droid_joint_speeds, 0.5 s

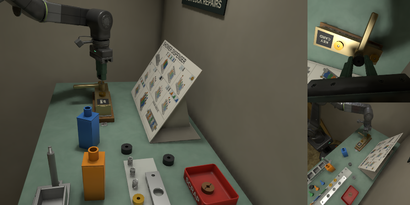R joints -39 48 51 0 81 -166, 595 347 132, 0 0 -100, -42 91 0, 27. Torso joints 409. Camera 551 -613 498, 25 86 -45, 97 -24 8

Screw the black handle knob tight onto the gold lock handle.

[0.00, 0.02, 0.05, 0.00, -0.08, 0.00, 1.00, 0.000]
